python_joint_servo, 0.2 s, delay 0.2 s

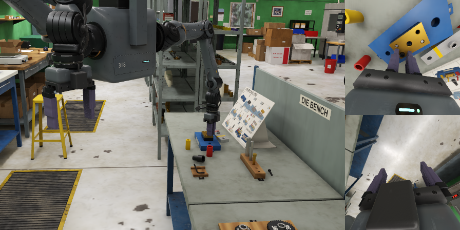R joints 2 127 -6 115 -70 32 118, 353 -497 480, 0 0 -100, 0 -100 0, 94. L joints 33 99 -108 99 -15 -1 86, 90 612 75, 0 0 -100, 2 100 0, 21. Torso joints 628. Base. Camera 1008 -969 730, -58 76 -29, 79 61 3
right.servo_j([0.040, 2.213, -0.103, 2.014, -1.217, 0.550, 2.067])
right.gripper.move(0.094)
left.servo_j([0.575, 1.731, -1.890, 1.733, -0.258, -0.023, 1.500])
left.gripper.move(0.021)
torso.move(0.628)
base.move(0.000, 0.000, 0.000)

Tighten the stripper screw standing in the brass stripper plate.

right.servo_j([0.041, 2.214, -0.103, 2.014, -1.218, 0.551, 2.067])
left.servo_j([0.655, 1.736, -1.953, 1.734, -0.278, -0.028, 2.364])
